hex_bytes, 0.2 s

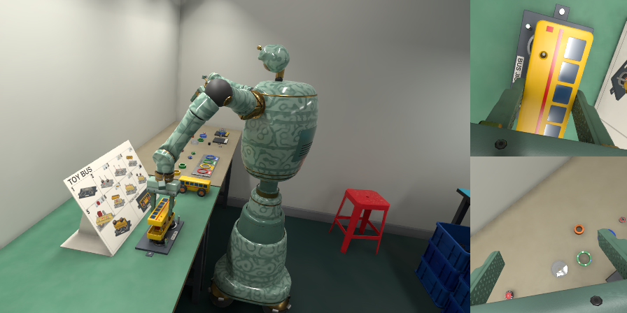R -213 393 1982, -52 77 38, 59 0 81, 110. L -202 604 896, -2 99 -13, -99 -1 11, 53. Base. Camera 720, 4 37 93, 99 -12 0

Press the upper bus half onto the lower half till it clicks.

8008008008008008000007E68018A980080080091E800800800
